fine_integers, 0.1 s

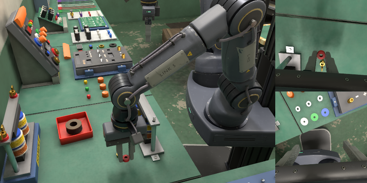R 360 -112 233, 0 0 -100, 0 -100 0, 110. L 425 405 55, 0 0 -100, 95 31 0, 21. Base. Camera 378 906 604, 2 -84 -55, -100 -2 0
35995,-11172,23343,31405,6,-35,11000,42471,40542,5489,18461,25403,30,2087,0,0,0

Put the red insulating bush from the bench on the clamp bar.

35988,-11187,23345,31413,6,-16,11000,41862,40069,10312,18472,25411,5,0,8,-11,-3
